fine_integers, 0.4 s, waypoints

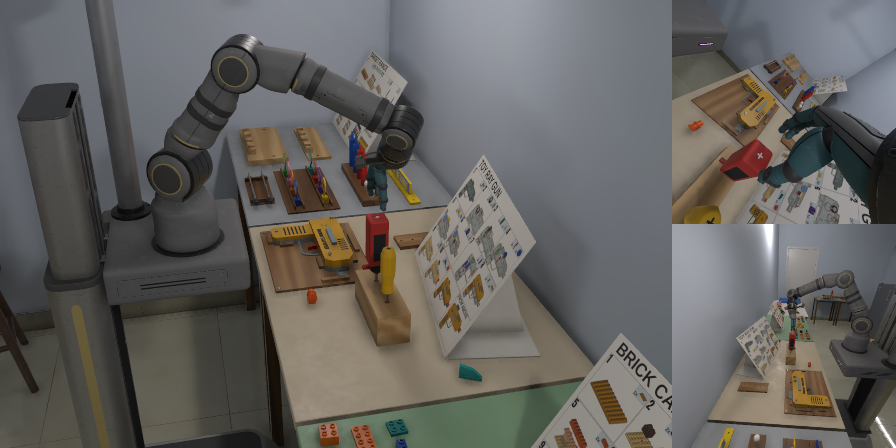R 450 -66 270, 0 0 -100, 1 100 0, 56, tips 12 4 105, 20 73 106, 6 73 105. Base. Camera 91 -1343 901, 18 87 -46, 98 -21 -1
44994,-6609,26978,-153,-31396,-66,5604,1250,444,10487,2022,7294,10560,582,7321,10523,0,0,0

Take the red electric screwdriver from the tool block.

45063,-7237,26578,173,-31424,-99,5587,1256,452,10489,2022,7313,10559,582,7340,10525,1,25,-1
